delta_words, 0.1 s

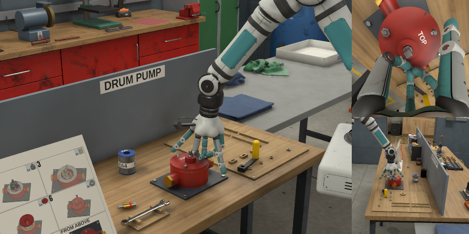R 85 695 1487, -8 100 3, 62 3 78, 9, tips 0 -12 133, 99 -32 140, 7 10 133, -7 10 133, -97 -32 142. Base. Camera 1613, 0 35 94, 100 1 0

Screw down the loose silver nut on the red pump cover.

R down 1 tipaway 0 close 9t500504497i499500500m496496497r502497498l496499498 B500500500
